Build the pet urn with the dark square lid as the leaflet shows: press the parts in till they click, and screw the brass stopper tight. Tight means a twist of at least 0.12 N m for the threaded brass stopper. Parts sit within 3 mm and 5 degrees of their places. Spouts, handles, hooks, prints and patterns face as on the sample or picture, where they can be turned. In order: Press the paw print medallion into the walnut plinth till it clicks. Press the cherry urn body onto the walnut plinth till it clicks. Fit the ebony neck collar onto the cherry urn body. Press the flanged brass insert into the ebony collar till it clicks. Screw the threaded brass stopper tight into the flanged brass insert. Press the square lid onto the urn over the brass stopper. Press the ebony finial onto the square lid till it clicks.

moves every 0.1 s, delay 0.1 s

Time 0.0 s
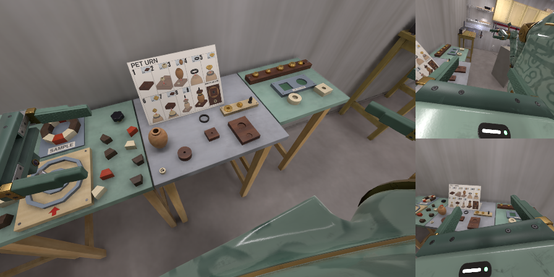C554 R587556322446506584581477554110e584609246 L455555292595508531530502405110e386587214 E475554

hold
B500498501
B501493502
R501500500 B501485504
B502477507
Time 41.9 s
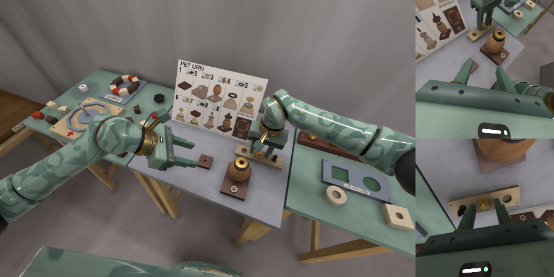C552 R548636339500600501407500537042e595569286 L492609321575564517521501402053e392590272 E508552

R501501500
R502503500500500499500
R502505500
R502506500500500499500
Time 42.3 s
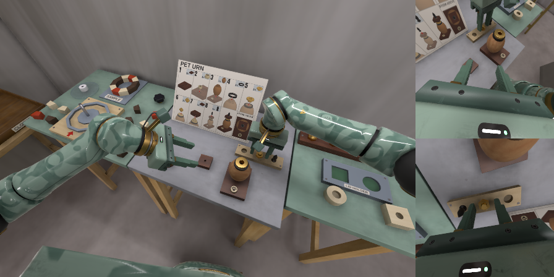C552 R548637339501600501407500537042e595569286 L492609321575564517521501402053e392590272 E508552

R502505500
R501503500
R501501500
hold
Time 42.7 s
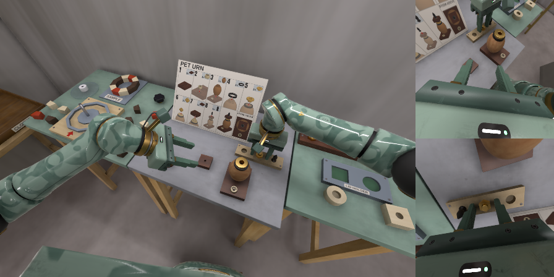C552 R549639340501600501407501537042e595570286 L492609321575564517521501402053e392590272 E508552

R500500500500500500460
R500500500500500500460
R500500500500500500473
hold
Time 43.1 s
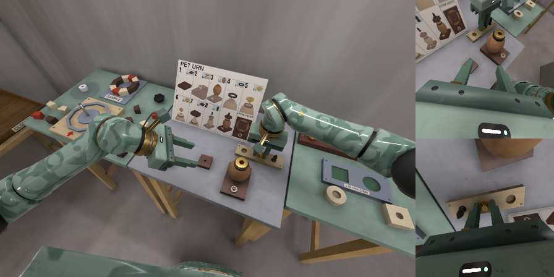C552 R549639340501600500407501537023e595570286 L492609321575564517521501402053e392590272 E508552

R500499500
R500493499
R500486499
R499480499500499500500
R498475498500496500500
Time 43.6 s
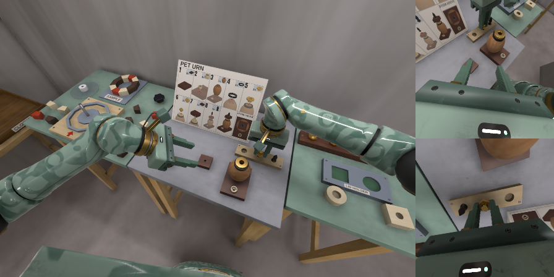C552 R549635340501600501407501537023e596568286 L492609321575564517521501402053e392590272 E508552

R495466495500491500500
R492456492500487500500
R491452491500485500500
R489455489500484500500e503475506
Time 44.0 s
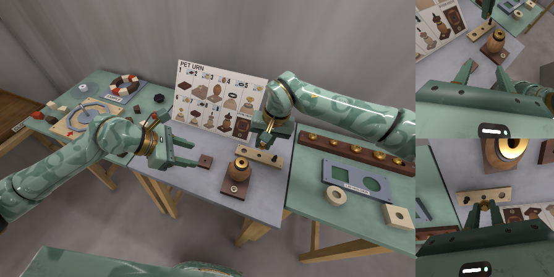C552 R546620337501600501403501523023e599560288 L492609321575564517521501402053e392590271 E508552

R481468482499484500500e498484505
R473481474499484500500e493492506
R467492470500484500500
R467497470500486500500
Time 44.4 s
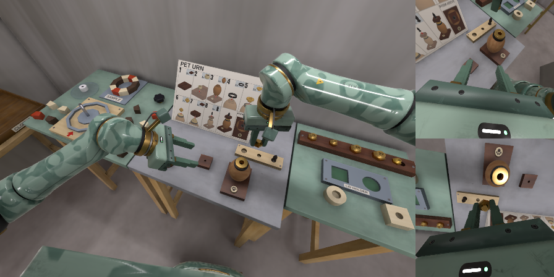C552 R537608329501600501400501500023e598553290 L492609321575564517521501402053e392590271 E508552

R475499476500490500500
R484500484500493500500e492493505
R492500492e496492503
hold
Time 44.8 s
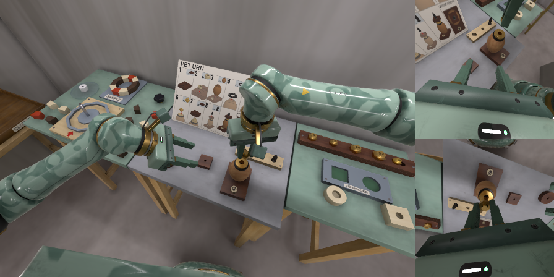C552 R528608320502600502401502486023e594552293 L492609321575564517521501402053e392590272 E508552

hold
hold
R500503500
R500507500
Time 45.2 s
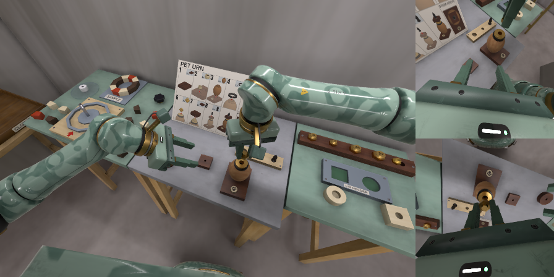C552 R527608320501600501401501486023e594551293 L492609321575564517521501402053e392590271 E508552

R500510500
R500511500
R500510500
R500509500
